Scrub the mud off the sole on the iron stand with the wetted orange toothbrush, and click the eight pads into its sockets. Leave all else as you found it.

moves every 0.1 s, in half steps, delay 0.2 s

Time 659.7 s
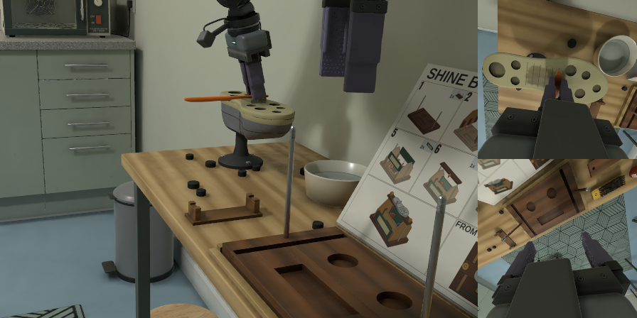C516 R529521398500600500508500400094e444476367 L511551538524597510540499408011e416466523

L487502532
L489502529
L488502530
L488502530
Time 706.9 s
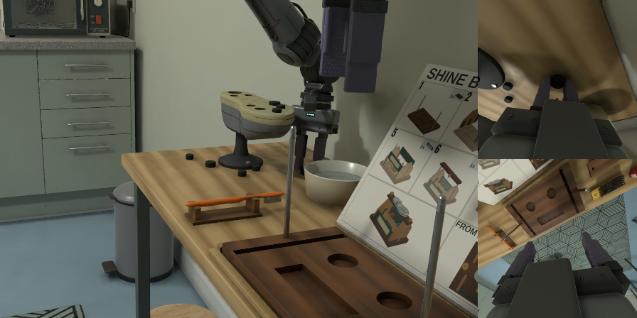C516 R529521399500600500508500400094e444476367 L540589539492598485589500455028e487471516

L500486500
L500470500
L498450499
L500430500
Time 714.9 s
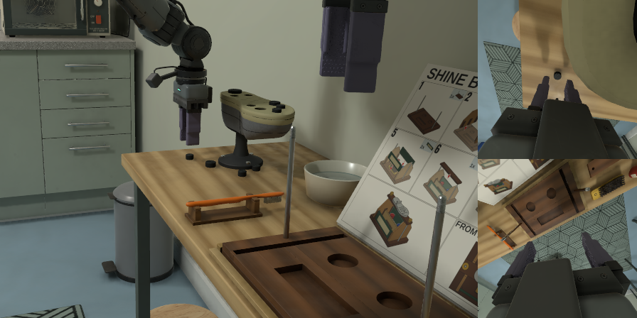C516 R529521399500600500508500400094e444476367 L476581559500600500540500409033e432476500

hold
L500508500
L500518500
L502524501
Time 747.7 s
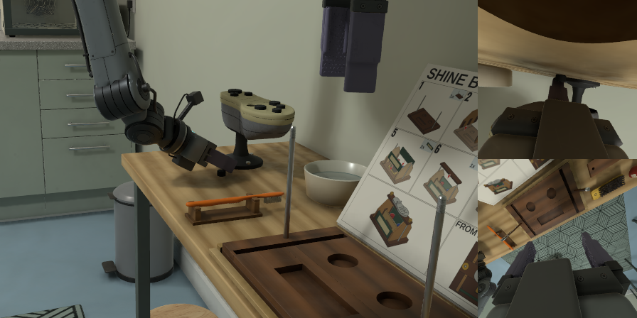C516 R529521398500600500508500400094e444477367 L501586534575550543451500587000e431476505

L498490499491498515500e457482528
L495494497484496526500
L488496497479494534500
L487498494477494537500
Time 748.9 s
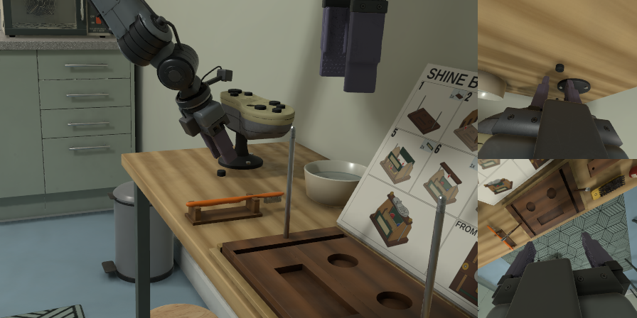C516 R529521399500600500508500400094e444476367 L497582533542587528445500583033e415466521

hold
hold
L500512500
L500524500
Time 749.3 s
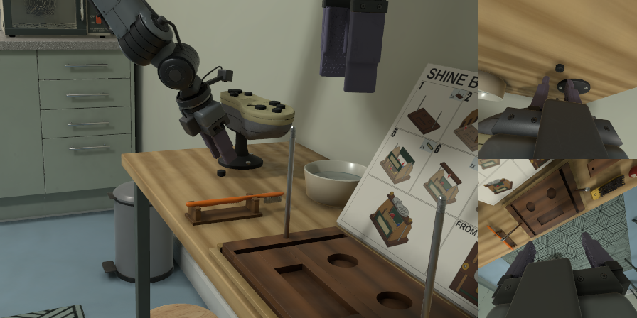C516 R529521399500600500508500400094e444476367 L497582533542587528445500583033e415466521

L502528501
L501526503
L500516500
hold
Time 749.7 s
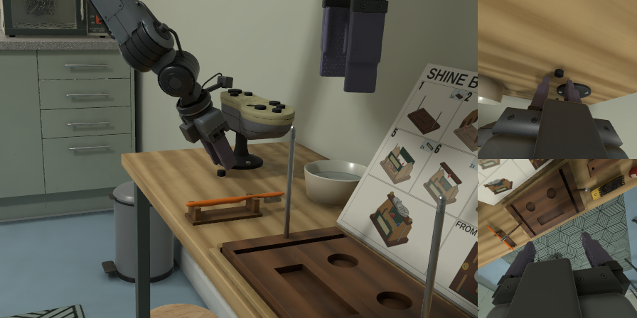C516 R529521398500600500508500400094e444476367 L497587533542587528445500583033e419469520

hold
L499500502500500500467
hold
hold
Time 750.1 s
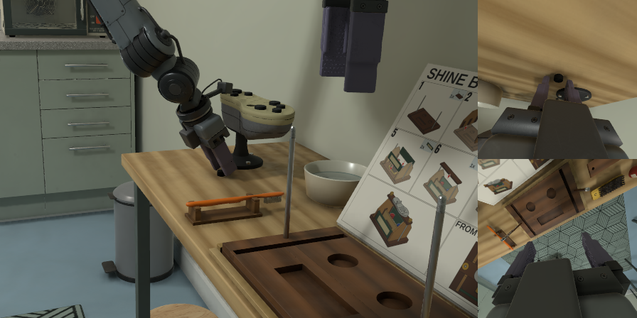C516 R529521399500600500508500400094e444476367 L497588533542587528445500583033e419469519

hold
hold
hold
hold
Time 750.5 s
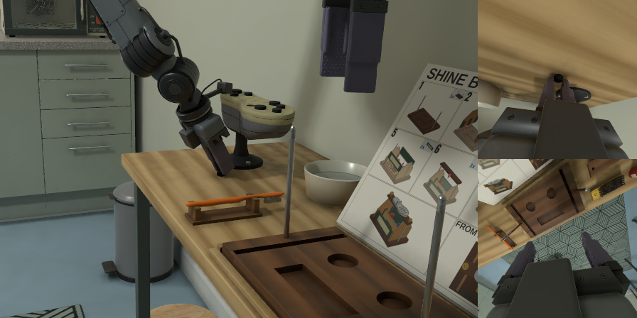C516 R529521399500600500508500400094e444476367 L497588533542587528445500583016e419469519

hold
L497486501
L494472499
L487454499e461478506
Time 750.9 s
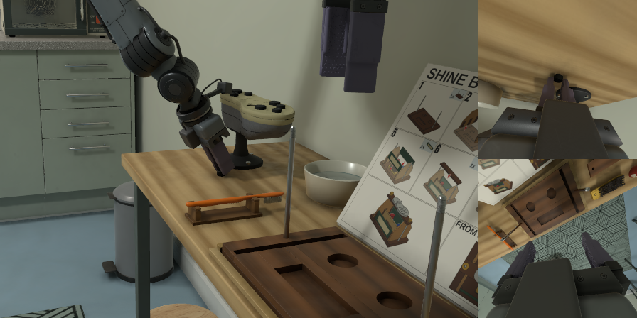C516 R529521398500600500508500400094e444476367 L497588533542587528445500583016e418468520

L484436499e450468512
L490420501e448460520
L499408502e452458524
L503402499e456456525
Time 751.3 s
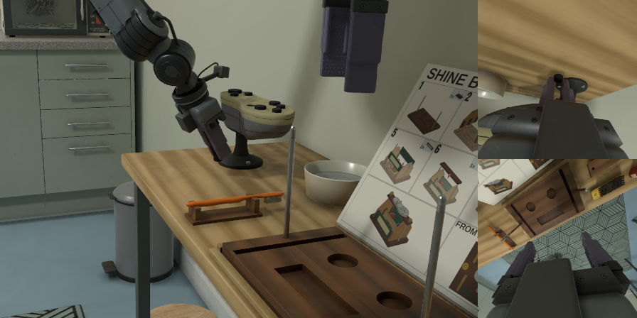C516 R529521399500600500508500400094e444476367 L494573533542587527445500583016e408461523

L503402499e461456521
L510414499500496500500
L521432501500492500500
L533456499501486498500
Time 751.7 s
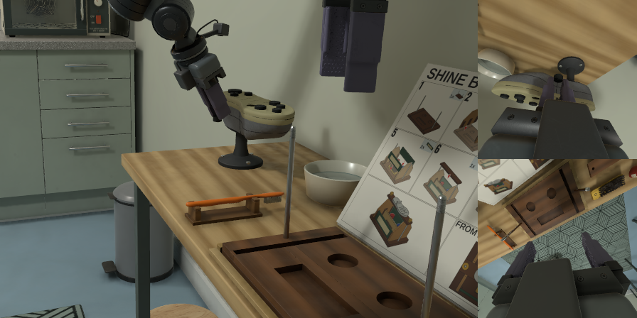C516 R529521399500600500508500400094e444476367 L495552533541587528444500583016e400452527

L543478499503480499500
L551492497500476500500
L552498499500476500500
L539502501500482500500
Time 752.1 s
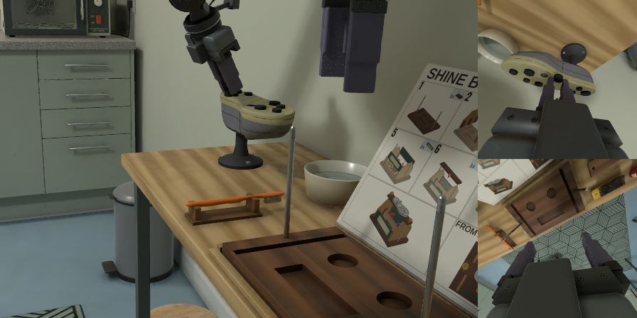C516 R529521398500600500508500400094e444476367 L502546533538586533435500576016e404458523

L525504497500488500500e528528477
L512506500500492500500
L503508499
L502504501
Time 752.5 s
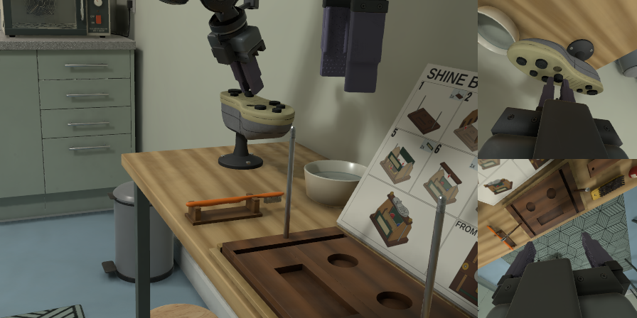C516 R529521398500600500509500400094e444477367 L510547532533587537425500566016e411465519

hold
hold
hold
hold
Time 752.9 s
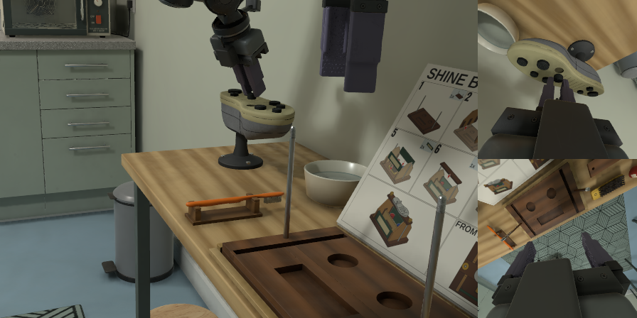C516 R529521399500600500508500400094e444477367 L510547533533587537425500566016e411465518

hold
hold
L500508500
L500514500
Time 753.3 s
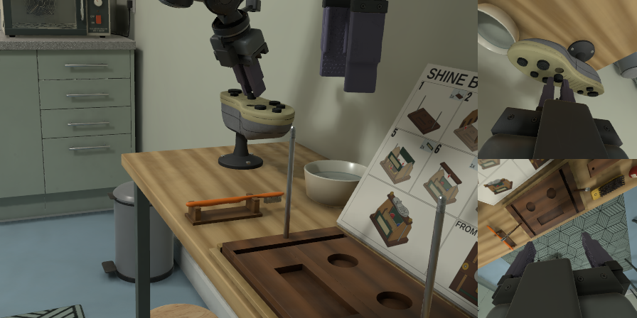C516 R529521399500600500508500400094e444477367 L510547533533587537425500566016e411465518

L500514500
L500512500
L500512500
L498512499
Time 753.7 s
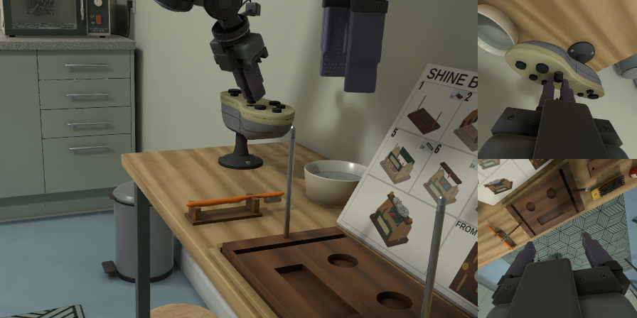C516 R529521399500600500508500400094e444477367 L510550533533587537425500566016e412466518

L500508500
hold
L500506500
hold
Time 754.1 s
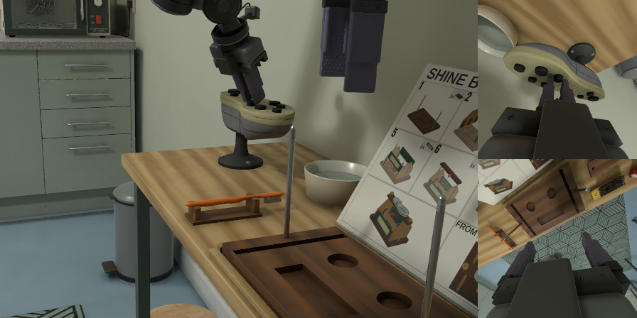C516 R529521399500600500508500400094e444477367 L510551533533586537425500566016e412466518

L500504500
L500510500
L500516500
L500520500
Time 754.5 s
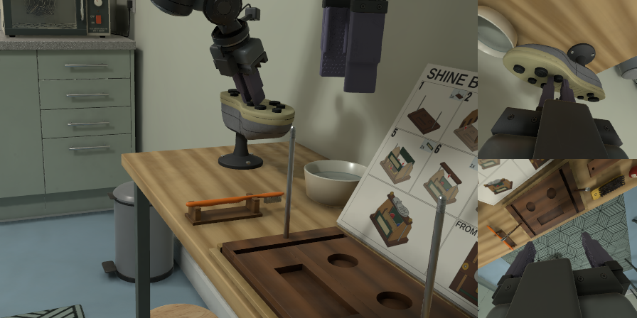C516 R529521399500600500508500400094e444476367 L510551533533587537425500566016e412466518

L500526500
hold
hold
L500514500
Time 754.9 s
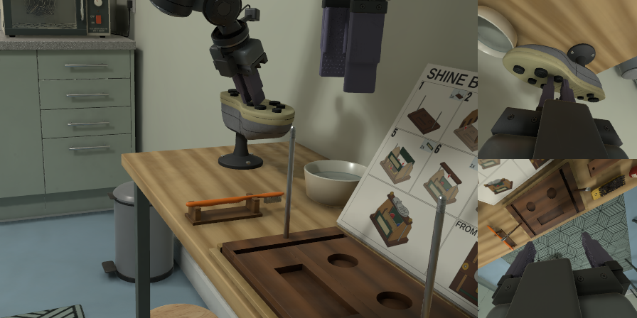C516 R529521399500600500509500400094e444476367 L510552533534586538425501566016e413466518

L500504500499500502510
L500502500499500502506
hold
hold
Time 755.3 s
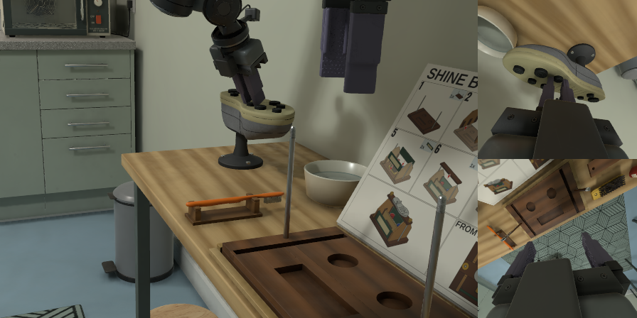C516 R529521399500600500508500400094e444477367 L510552533533587537425500566016e413466518

hold
hold
hold
hold
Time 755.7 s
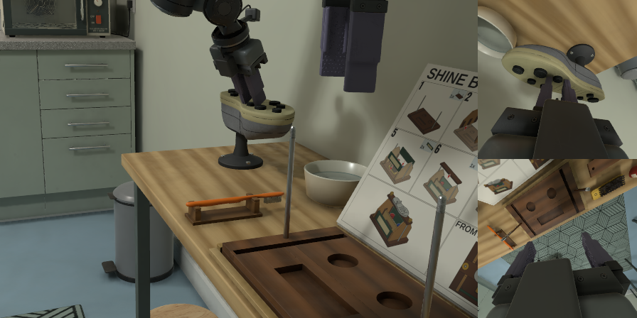C516 R529521399500600500508500400094e444477367 L510552533533587537425500566022e413466518

hold
L501486498
L497472498500500500540e488492500
L483464494500500500540e478484501
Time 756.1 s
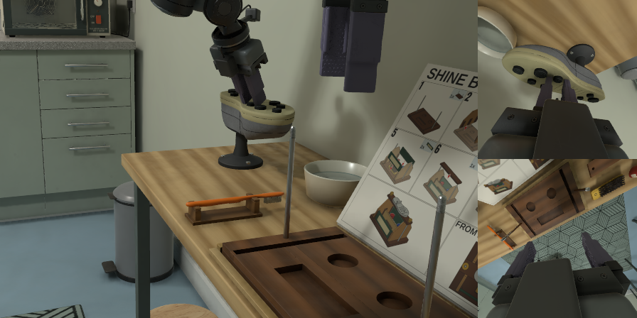C516 R529521398500600500508500400094e444477367 L510551532533587537425500566022e412466519

L465462485500500500540e467476503
L444462477500502500540e454466502
L427464469501500498540
L424466467500500500540
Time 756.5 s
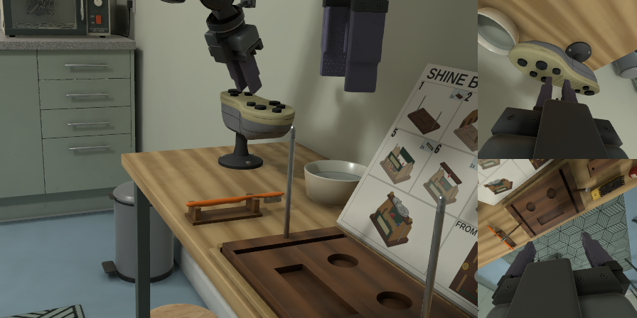C516 R529521399500600500508500400094e444476367 L505543530533587537425500566026e405460519

L432470470502500501540
L450478478502500501532
L465486485500500500500
L481492493
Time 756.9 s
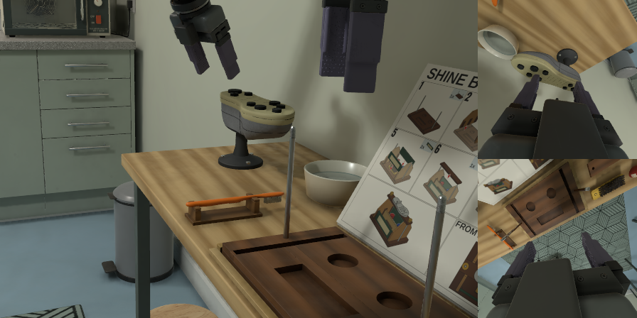C516 R529521399500600500508500400094e444476367 L489536523533587537425500566084e395451518

L489496495e498494511
hold
hold
hold
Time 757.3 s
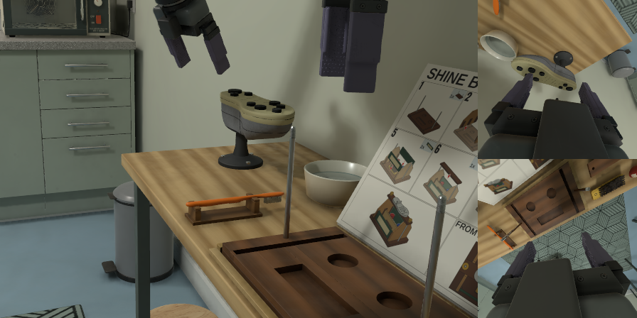C516 R529521398500600500508500400094e444476367 L485534521533587537425500567094e393449519

hold
hold
hold
hold
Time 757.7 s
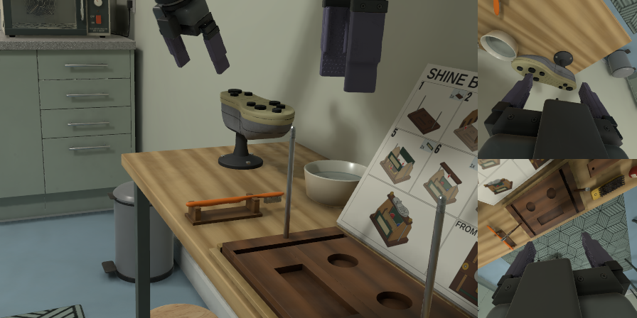C516 R529521399500600500508500400094e444476367 L485534522533587537425500566094e393449519

hold
hold
hold
hold
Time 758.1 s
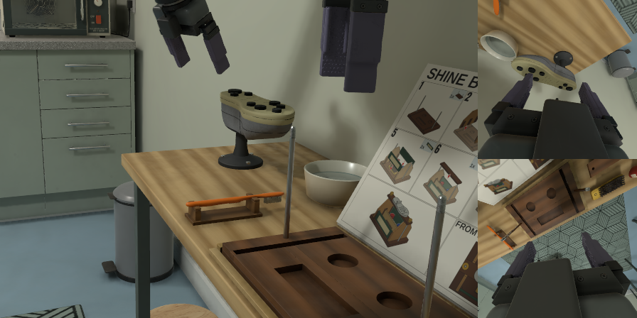C516 R529521399500600500508500400094e444476367 L485534522533587537425500566094e393449519

hold
hold
hold
hold
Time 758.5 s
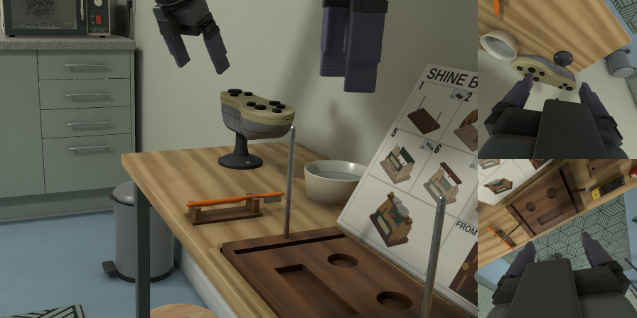C516 R529521399500600500508500400094e444476367 L485534522533587537425500566094e393449519

hold
hold
hold
hold
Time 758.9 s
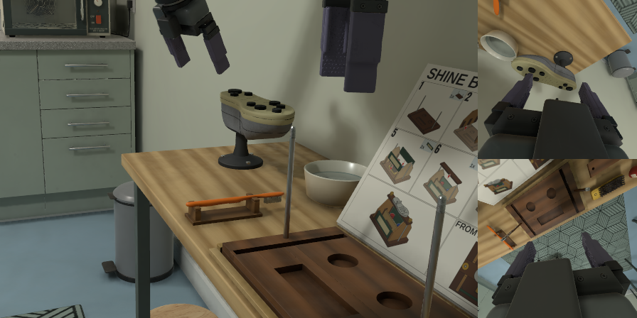C516 R529521399500600500508500400094e444476367 L485534522533587537425500566094e393449519

done
